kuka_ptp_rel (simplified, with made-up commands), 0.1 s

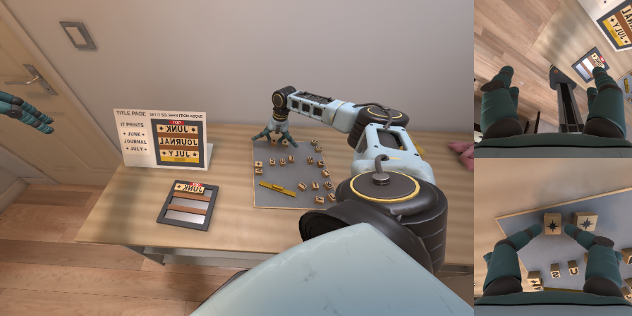R joints 54 70 -65 72 82 -78 139, 469 -515 46, 0 0 -100, -76 -65 0, 32, tips 19 -24 131, 19 24 131, -19 94 114, -19 -94 114. L joints 128 18 -122 56 -51 97 -60, 564 169 382, 0 0 -100, 0 -100 0, 112, tips 19 66 131, 19 -66 131, -19 -66 131, -19 66 131. Torso joints 706. Base. Head -36 50. Camera 116 -47 601, 52 -38 -77, -59 -81 0

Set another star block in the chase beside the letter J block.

R: PTP_REL {A1 -0.17, A2 -0.09, A3 0.00, A4 -0.18, A5 -0.01, A6 0.20, A7 -0.10}
R: GRIP(31.7)
